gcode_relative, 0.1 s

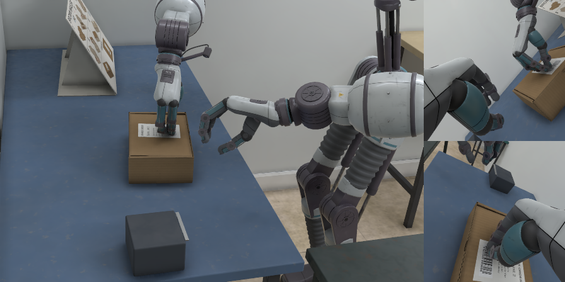R 651 122 97, 0 0 -100, 43 90 0, 0, tips 20 51 152, 29 64 154, 6 62 154. L 589 334 167, 56 -10 -82, -70 47 -54, 27, tips 21 -34 153, 30 -82 154, 6 -82 154. Base. Camera 1015 1541 877, -28 -83 -49, -95 29 6

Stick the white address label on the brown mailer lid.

T1 G91 G1 X11.6 Y-1.7 Z-0.8
T2 G91 G1 X0.0 Y-0.4 Z-0.2 A0.2 B0.1 C-0.2 S27.7
